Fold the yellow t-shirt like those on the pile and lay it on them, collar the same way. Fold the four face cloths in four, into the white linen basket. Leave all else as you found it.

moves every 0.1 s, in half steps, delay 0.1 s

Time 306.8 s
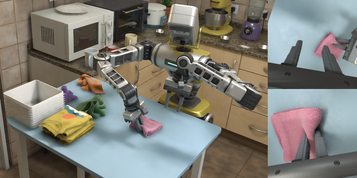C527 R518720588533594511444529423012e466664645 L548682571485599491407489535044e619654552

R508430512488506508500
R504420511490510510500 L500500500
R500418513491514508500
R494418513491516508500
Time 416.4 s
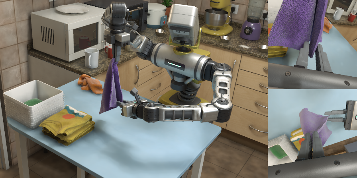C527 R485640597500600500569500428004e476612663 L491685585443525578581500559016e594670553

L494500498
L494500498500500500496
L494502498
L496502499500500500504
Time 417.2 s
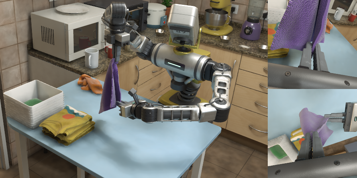C527 R485640597500600500569500428004e476612663 L490685584443525578581500559006e593670554

hold
hold
hold
hold
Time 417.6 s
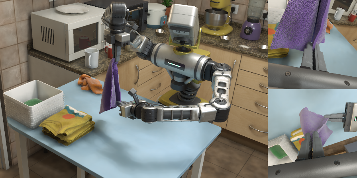C527 R485640597500600500569500428004e476612663 L490685584443525578581500559003e593670554

hold
hold
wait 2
R501498498500502500500 L510500498495494496500
R504496495500506500500 L521498496491488493500
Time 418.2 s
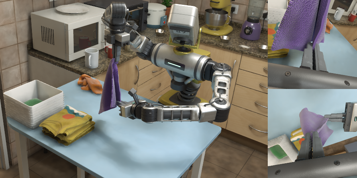C527 R485640597500600500569500428004e476612663 L490685584443525578581500559003e593670554

R506496492500510500500 L533496493487482487500
R507496488500514500500 L541494494484478485500
R508496486500516500500 L545492492483476483500
R510496485500514500500 L547492489484476482500
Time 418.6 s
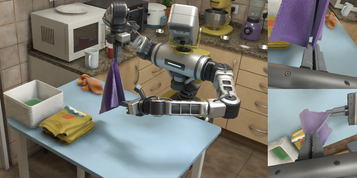C527 R486640595500600500564500423004e478612661 L496684583436536568573499568003e603663551

R509498482500516500500 L548492488484474482500
R509498482498518499500 L548490488485472483500
R511498480497520498500 L550488486488472483500e559436516
R512498479497522498500 L552486483491472483500e557436522
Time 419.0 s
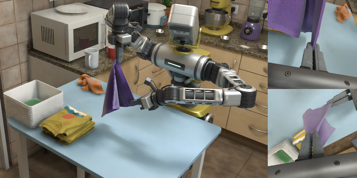C527 R488639591501600500555500416004e481612657 L506682581430551550559500581003e617651552

R513500477498522496500e518496487 L553484481492470481500
R514500476497522495500 L554484484492470481500
R514498476495524496500 L551484487491470483500
R513500474497524498500 L550486489494470482500
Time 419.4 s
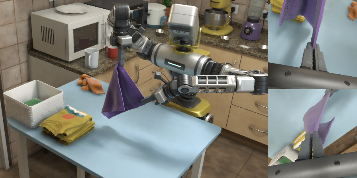C527 R492640586504600498541496409004e484612654 L517678577428562532540499592003e629638558

R514500473498524496500 L549486490495470481500
R517502473498522493500 L549486493498470480500
R516504474498522493500 L548486498499470479500e528476525
R517506473497524495500 L548486500499470479500e523486519
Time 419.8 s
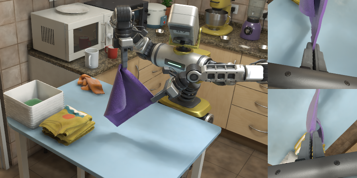C527 R495640581508600496525494403004e487613650 L527675575431571514519499598003e637630564

R517508470497524495500 L547486502499470479500e518484519
R517508473498522493500 L545486505499470479500e512482517
R517510473498522493500 L539488508499470479500e501484511
R517510473496524492500 L534488512501472480500e495484506
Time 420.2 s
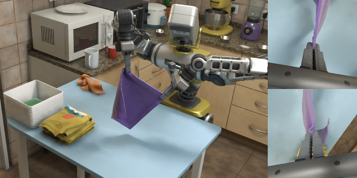C527 R499642575512599493509491401004e491615646 L537671576440580499497499600003e642627568

R517510473496524492500 L530490514503472480500e486482504
R518512474499522492500 L527490517507472478500
R518514474499522492500 L527490517507472478500
R520514472498522490500 L527488517507472478500e480474509
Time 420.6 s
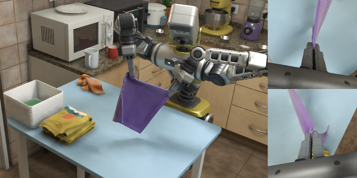C527 R504645569517598489493490401004e493617643 L544669579454588490476499597003e640623570

R520514475498520490500 L525490517509472479500e476482501
R521518473498520490500 L520494516509472479500
R520518472499522492500 L516494515508474481500
R520520475499522492500 L516494515508474481500
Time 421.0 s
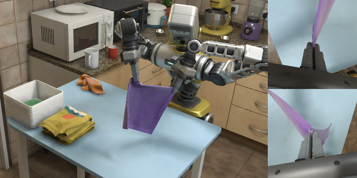C527 R508648564522596485477490403004e494619640 L549667582470595487457498590003e635618571

R521522473499522489500 L512494514509472482500
R521522473498522486500 L507496513511470483500
R523524475498524486500 L503498512512470484500
R524528473500524487500 L500498513514470486500
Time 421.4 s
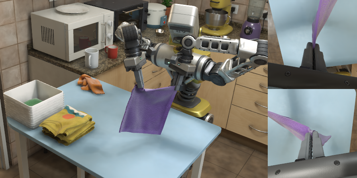C527 R513652559528594481462493408004e494622638 L551665585485598489439500579003e629613573

R524528473501522486500 L496498515513470487500
R524530476501522486500 L494498513513472487500
R521524481499518489500 L494500511510478490500
R513516487499514492500 L495500509508484493500
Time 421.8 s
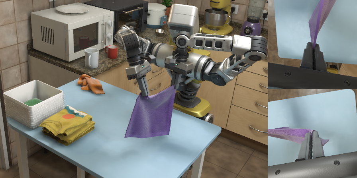C527 R518659553534591477447498415004e494625636 L551665588497600497424500565003e623609575

R506508492
L499500502
hold
hold
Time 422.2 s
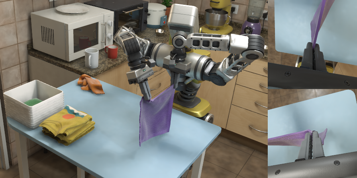C527 R520661551536590475442500419004e493626636 L550665589500600500419500559003e621609575

L500500500500498500500
hold
hold
hold
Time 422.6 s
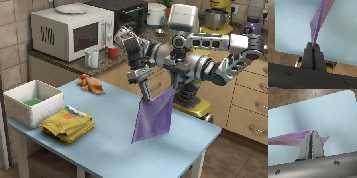C527 R520661551536590475442500418004e493626636 L550665589500600500419500559003e621609575

hold
R500500500
hold
hold
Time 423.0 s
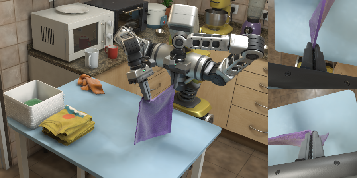C527 R520661551536590475442500418004e493626636 L550665589500600500419500559003e621609575

hold
hold
hold
hold
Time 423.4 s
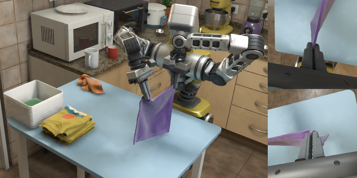C527 R520661551536590475442500418004e493626636 L550665589500600500419500559003e621609575

hold
hold
hold
hold
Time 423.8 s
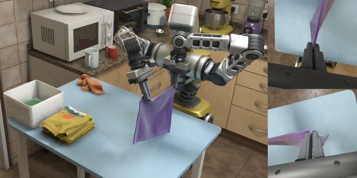C527 R520661551536590475442500418004e493626636 L550665589500600500419500559003e621609575

hold
hold
hold
hold
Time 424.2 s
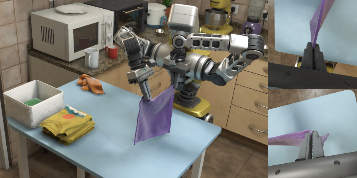C527 R520661551536590475442500418004e493626636 L550665589500600500419500559003e621609575

hold
hold
R500502500
R500516500 L500504503
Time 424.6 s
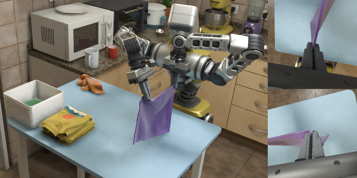C527 R520661551536590475442500418004e493626636 L550665589500600500419500559003e621609575

R499530502 L500510503
R498544506500502500500 L496516505
R494550511e475500516 L494522508e490496502
R489548514502502501500e476500517 L489524514502498501500
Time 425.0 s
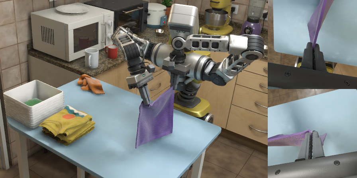C527 R520668552536590474442500419004e490627637 L549668589500600500419500559003e620609575

R481540518 L481524518503498505500
R470534525502502504500 L470528525505500507500
R459530529 L459530532507500508500
R455526533 L453530537507500508500
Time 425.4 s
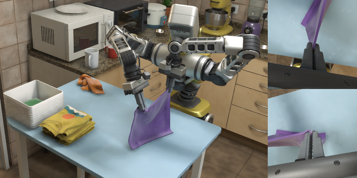C527 R515676557534591475441500419004e484627641 L544673594496600502419496558003e617609574

R454528535503500502500 L453530537507500508500
R458528533505500507500 L455532533507500508500
R462530528508500509500 L459532532507498511500
R463530527507502511500 L461532530507498511500
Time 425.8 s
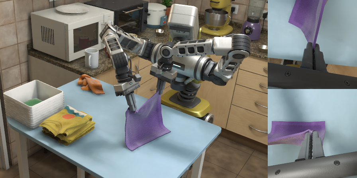C527 R506682564531592477442500419004e476628647 L535680601491599507419489558003e607609574

R465530528507502511500 L461532530505500509500e463502504
R465530528507500511500 L461532530507500508500e461502504
R465530528508500509500 L461532530507500508500
R466528524508502509500 L462532528505500509500
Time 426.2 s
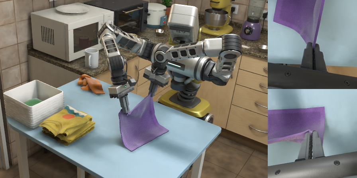C527 R498689570524595482442500419004e473628650 L526687608485598511420481557003e598609575

R467526525508502512500 L462534528505500509500
R467522525508500512500e499492507 L461532530507500508500
R467522525508500512500 L459530532507500508500
R467520525510500513500 L458528530505500509500
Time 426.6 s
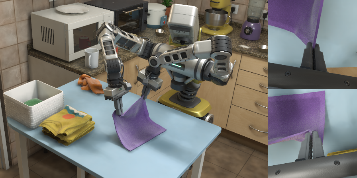C527 R491694575517598488441500419004e471628652 L518694614480597515421475556003e589611575

R468520523510502513500 L459528532505500507500
R468520523510502513500 L461528530505500507500
R470518522510502513500 L461526530505500507500
R475512518507502511500 L468520523505500507500
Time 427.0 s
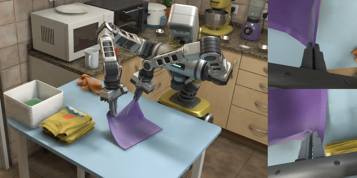C527 R485698580508599494441500419004e471627653 L510699620476595518422470555003e579614578

R486508512505500507500 L478514515503500505500
R492504507502500504500 L488508508
hold
hold
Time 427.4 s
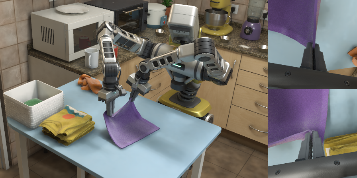C527 R482700583502600498441500419004e471627653 L505703623473594520424466555003e574616580

hold
hold
R505496494500502500500 L509496492502500501500
R511494486502504501500 L518492484502502504500
R519494479502506501500 L526492474503504505500
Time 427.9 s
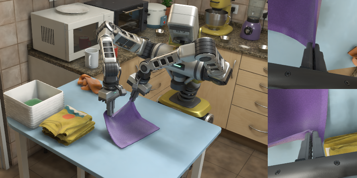C527 R482700582503600498440500420004e471627653 L506702622472594520424466555003e575616579

R522496476502506501500 L532494469505506504500
R521498473500506500500 L533496468505506504500
R521500473500506500500 L533498468505506504500
R523506475500506500500 L533506468503506505500
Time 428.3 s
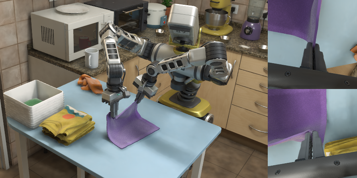C527 R486699577502600499438500422004e475627648 L512701617470592524427462556003e584617572

R522512476502506501500 L535512469503506505500
R520520475502506501500 L533516468505506504500
R520524475500508500500e524512473 L532520469505506504500
R520526475499506502500 L532524469503506505500
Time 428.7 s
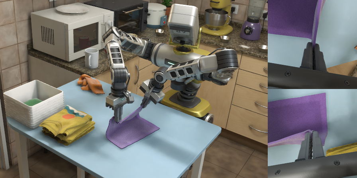C527 R491702572501600500434501425004e479630642 L520704609468590528431457558003e594621566

R520526478500506503500 L531524471503506505500
R520528478 L531526471503506502500
R517530478500506500500 L531526471503506502500
R516534480500506500500 L528528474503506502500
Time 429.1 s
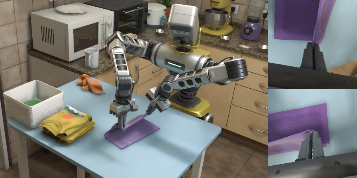C527 R496708567501600500432500427004e484633636 L527709603467589532435454560003e603628560

R516536480499506502500 L527530476503506505500
R515538481499506502500e507540478 L524534476
R514540483e509538479 L522536479503504502500
R508534486500504500500e510530485 L517530485
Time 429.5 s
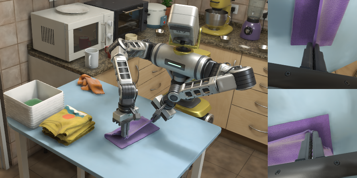C527 R499716563500600500429500430004e487640632 L532716597465587535438451561003e611635556

R506524492 L513522490502502501500
R502512497
hold
L500500500
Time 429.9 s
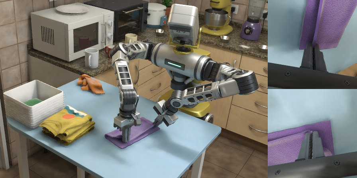C527 R500720561500600500428500430004e489645630 L534720596465587536439450562003e614639555

hold
R500500497
R501500496 L501498498
R503502493 L502498494
R506502489 L505498491
R507502488 L505498491
